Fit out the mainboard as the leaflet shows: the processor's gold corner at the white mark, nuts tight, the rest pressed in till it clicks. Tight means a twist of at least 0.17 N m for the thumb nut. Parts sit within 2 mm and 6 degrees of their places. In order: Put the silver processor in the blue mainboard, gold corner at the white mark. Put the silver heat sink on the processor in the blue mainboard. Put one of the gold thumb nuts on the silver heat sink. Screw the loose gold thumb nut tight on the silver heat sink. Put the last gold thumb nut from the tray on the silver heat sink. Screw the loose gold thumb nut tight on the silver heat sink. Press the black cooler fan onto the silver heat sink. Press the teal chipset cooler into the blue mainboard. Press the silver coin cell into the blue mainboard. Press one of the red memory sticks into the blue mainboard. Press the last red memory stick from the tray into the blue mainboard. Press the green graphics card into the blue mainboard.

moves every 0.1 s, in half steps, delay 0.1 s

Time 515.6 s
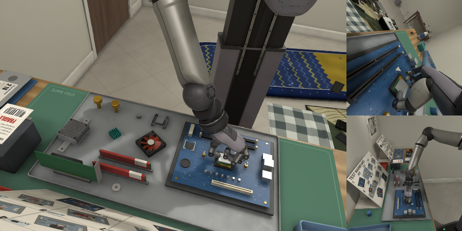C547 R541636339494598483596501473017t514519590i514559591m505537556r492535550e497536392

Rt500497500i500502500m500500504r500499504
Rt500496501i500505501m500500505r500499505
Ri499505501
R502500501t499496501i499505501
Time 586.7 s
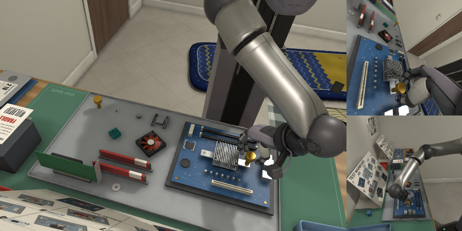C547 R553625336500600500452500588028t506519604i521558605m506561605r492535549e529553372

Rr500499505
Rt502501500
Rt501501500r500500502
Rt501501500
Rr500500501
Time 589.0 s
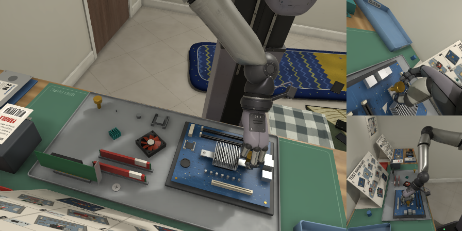C547 R553625336500600501503501400031t513518605i520561605m506561605r492534555e503533387

R464452520487470510500
R441454532481478518500
R420468546476476524500e428502594
R408482552476474530500t500498500i500502500m500502500e427516605
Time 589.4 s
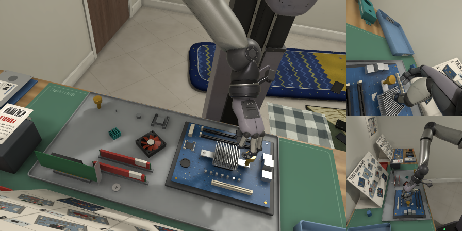C547 R546618339493599492525494403031t513518605i520561605m506561605r492534555e495529396

R403494555481472534500e429522615
R400500556487470536500t500498500
R401504557494470536500
R403506555500470536500e484470579
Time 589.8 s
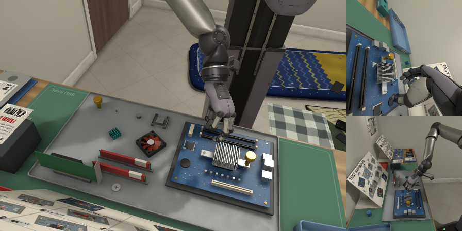C547 R528617348478595479542490410034t512516605i520563605m506563605r492534555e483532415

R397508556508470535500e512422540
R384508559517470534500e534390512
R373508563525472530500e540390504
R367508565531472522500e537414509
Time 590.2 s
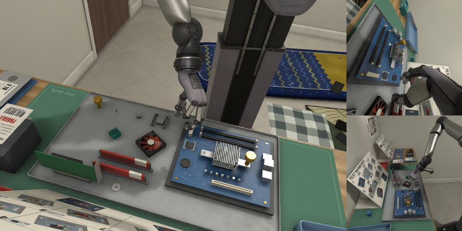C547 R511618357464591477559503419034t512516605i520563605m506563605r492534555e483523425

R367508565534472512500
R368510564537470501500
R372510562537470491500e500496513
R376510560536470483500e495510493
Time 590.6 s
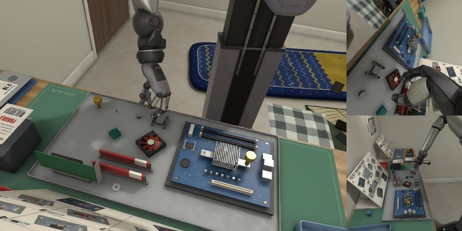C547 R489620368462592488571521433034t512516605i520563605m506563605r492534555e487512428

R384510556530470475500e491524475
R391510551523470467500e486544466
R396512548517470465500e479566465
R401512544511472463500e472588478
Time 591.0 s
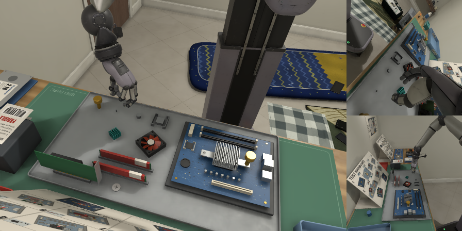C547 R470622377476597498584519450034t512516605i520563605m506563605r492534555e486515426

R415512540506474467500
R429514535504478470500
R449518529502484478500
R464520523503492487500
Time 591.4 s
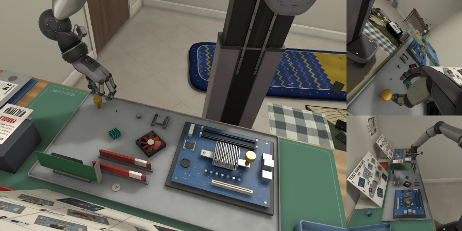C547 R456625383496600500593504464034t512516605i520563605m506563605r492534555e481531423

R480516515
hold
R500502503500500500500
hold
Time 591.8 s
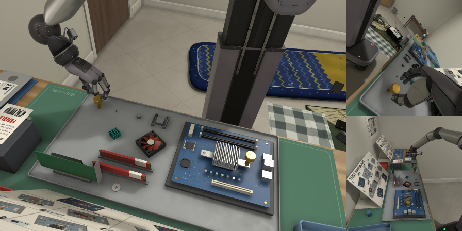C547 R453628386500600501594500466034t512516605i520563605m506563605r492534555e479541425

R503498500
hold
hold
hold
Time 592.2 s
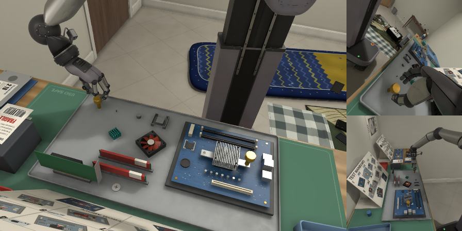C547 R453628386500600500594500466034t512516605i520563605m506563605r492534555e479541425

hold
hold
R506498499
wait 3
R504504501
R504512501
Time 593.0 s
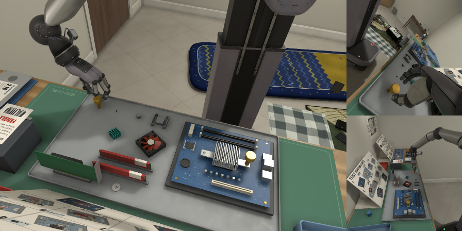C547 R453628386500600501594500466034t512516605i520563605m506563605r492534555e479541425

R504520501
R503522500499500502500
R503520500
R504516501
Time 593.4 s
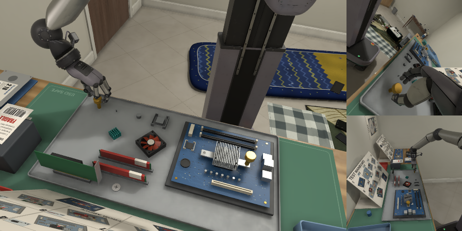C547 R453631386500600501594500466034t512516605i520563605m506563605r492534555e479543424

hold
R504504501
hold
hold
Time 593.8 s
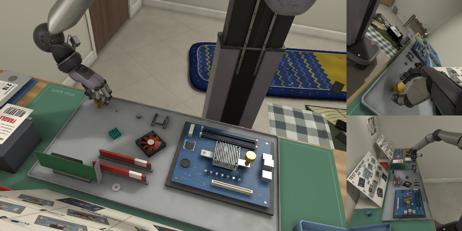C547 R453633386500600500594500466034t512516605i520563605m506563605r492534555e479545424

hold
Rt500505500i500497500m500496500
Rt500511500i500489500m500489500
Rt500505499i500499500m500498499
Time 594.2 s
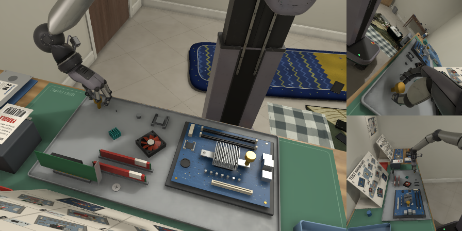C547 R453633386500600500594500466031t512518605i520561605m506561605r492534555e479545424

Rt500502500i500499500m500498500
Ri500495500m500499500
Rt500498500i500496500m499500500
Ri500495500
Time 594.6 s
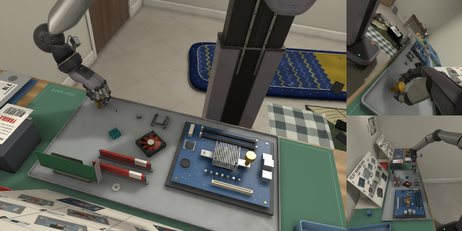C547 R453633386500600500594500466022t512522604i520556605m506557605r492534555e479545424

Rt501504499i499500499m500498499
Rt501509498i499498499m500495499r500500498
Ri499498499
Ri499496499r500500497
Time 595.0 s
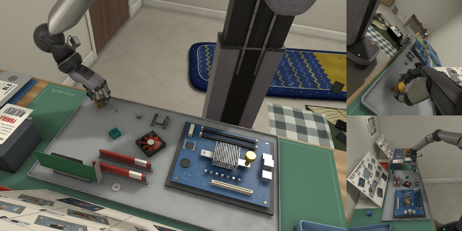C547 R453633386500600500594500466020t513523604i520555605m505556605r492534555e479545424

R502496501t500509498i499495499m500496499
R502492501t500510498i499494499m500495499r500500498
R502484501r500500498
R503476500t501511498m500495498r500500498
R504470501r500500498e496486518
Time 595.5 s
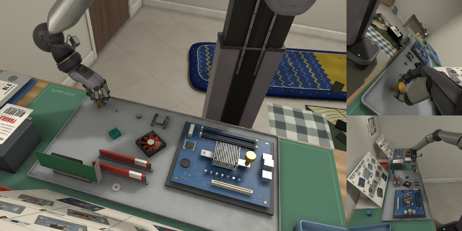C547 R453632386500600500594500466019t512523604i520554605m505555605r492534552e479544424

R504468501r500500498e496484518
R503476502
Rr500501498
hold
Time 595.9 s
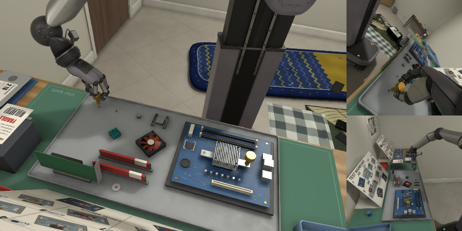C547 R453628385500600500594500466019t512523605i520554605m505555605r492534549e479542426

hold
hold
R515490494500492500500r500501499
R526484487500484500500
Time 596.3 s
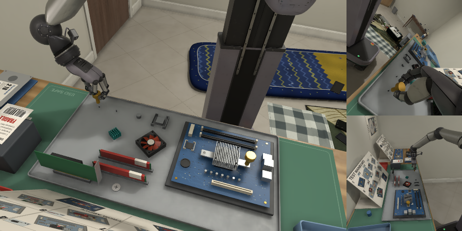C547 R453628386500600500594500466019t512523605i520554605m505555605r492535548e479541427

R544480476501474498500
R556480468501466498500
R567480464501458498500
R572480460500454497500
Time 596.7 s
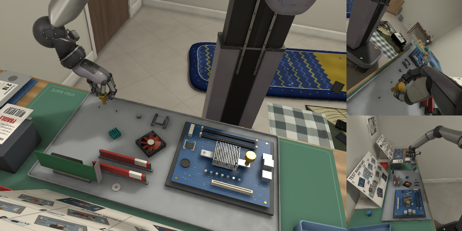C547 R460625382500600501598500481019t512523605i520554605m505555605r492536547e479538424

R576482458500452497500
R578484457500452497500
R578486457500452497500
R576488458500452497500
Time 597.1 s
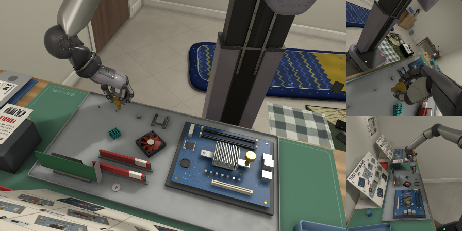C547 R472622375501600501600498508019t512523605i520554605m505555605r492536547e482534417

R576488458500452497500
R576488458500452497500
R578488457500452497500
R578490457500452497500
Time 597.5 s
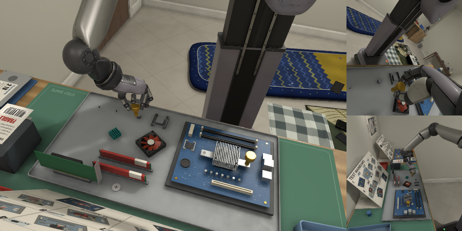C547 R484621367503600501594497535019t512523605i520554605m505555605r492536547e486531408

R578490457500452497500t500511497
R576492458500452497500t501512496i500494498m500494497
R575492457500454497500t501514496i500493498m500493497
R575492457500454497500t501512496i500494498
